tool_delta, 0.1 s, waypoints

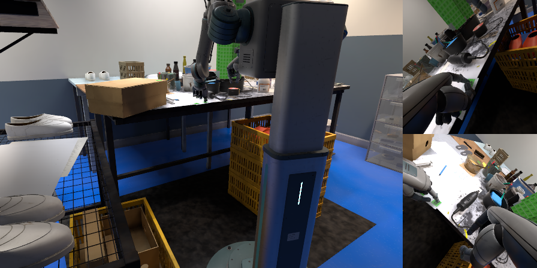R 184 164 1418, 11 99 -13, -63 17 76, 10, tips 15 27 122, 15 68 123, 7 37 87, -9 31 78, -18 32 70. L 10 281 1339, -1 100 6, -1 6 -100, 0, tips 33 -78 94, 29 -111 116, 5 -29 74, -8 -26 69, -19 -28 65. Camera 1083, 0 32 95, 100 -1 0

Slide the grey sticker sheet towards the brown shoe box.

R500500500500500500499t501500500i500500500m500500499r500500499l500500500 L498502501500500500500t500500501i500501500m500500500r499500501l501499500
